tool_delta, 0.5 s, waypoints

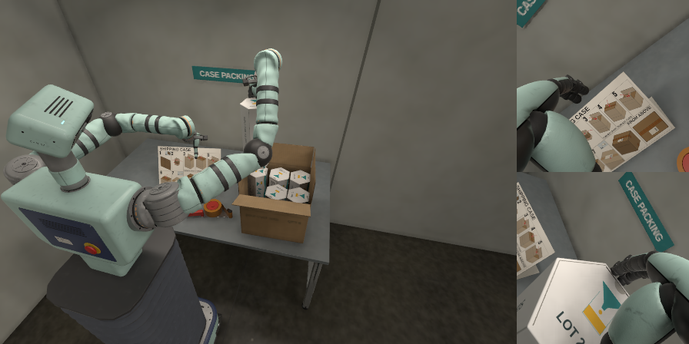R -12 402 897, 0 100 0, -31 0 95, 81, tips 13 -19 99, 18 97 100, 4 93 104. L -274 632 914, 2 100 2, 4 2 -100, 81, tips 13 32 89, 18 -110 90, 4 -111 90. Base. Camera 1157, 0 64 77, 100 0 0

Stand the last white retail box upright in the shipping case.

R507504585498501496500t500527507i499483505m500486501 L500501500500500500500m500499500 B500500500
